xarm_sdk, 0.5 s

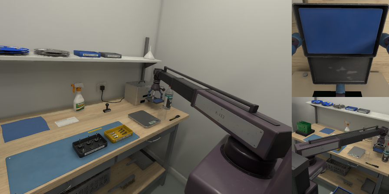R 834 -426 90, 0 0 -100, 48 87 0, 124, tips 0 -70 148, 60 36 148, -60 35 148. Camera 46 555 549, 63 -70 -34, -70 -70 13
arm.set_servo_cartesian([834.3, -425.5, 89.6, 180.0, 0.0, 151.0])
arm.set_gripper_position(741)
arm.move_thumb(0.0, -70.3, 147.7)
arm.move_index(60.4, 35.5, 147.7)
arm.move_middle(-60.1, 34.9, 147.9)

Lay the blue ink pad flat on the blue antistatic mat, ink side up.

arm.set_servo_cartesian([816.2, -319.3, 89.6, 180.0, 0.0, 151.0])
arm.set_gripper_position(654)
arm.move_thumb(0.0, -62.8, 148.8)
arm.move_index(50.1, 29.0, 149.6)
arm.move_middle(-50.1, 29.2, 149.5)
